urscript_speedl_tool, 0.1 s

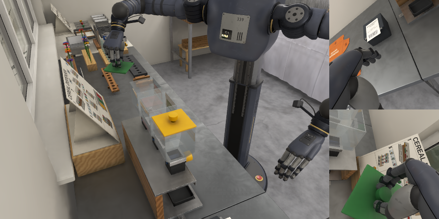R -222 447 1043, -4 100 1, -25 0 -97, 19, tips 15 28 124, 24 61 126, 6 63 125, -10 42 56, -22 42 51. L 398 654 604, 0 100 0, 85 0 52, 96, tips 15 23 117, 22 -117 118, 4 -118 118, -12 -118 115, -28 -115 95. Base. Camera 819, -3 56 83, 100 5 0

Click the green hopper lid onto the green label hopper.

speedl(in_tool([0.167, 0.190, -0.121, -0.02, -0.02, -0.49]), a=5) # right
rq_move(244) # right
set_thumb([0.000, 0.000, 0.000]) # right
set_index([0.000, 0.000, 0.000]) # right
set_middle([0.000, 0.000, 0.000]) # right
set_ring([0.000, 0.000, 0.000]) # right
set_little([0.000, 0.000, 0.000]) # right
speedl(in_tool([0.000, 0.000, 0.000, 0.00, 0.00, 0.00]), a=5) # left
rq_move(0) # left
set_thumb([0.000, 0.000, 0.000]) # left
set_index([0.000, 0.000, 0.000]) # left
set_middle([0.000, 0.000, 0.000]) # left
set_ring([0.000, 0.000, 0.000]) # left
set_little([0.000, 0.000, 0.000]) # left
set_base([0.000, 0.000, 0.00])
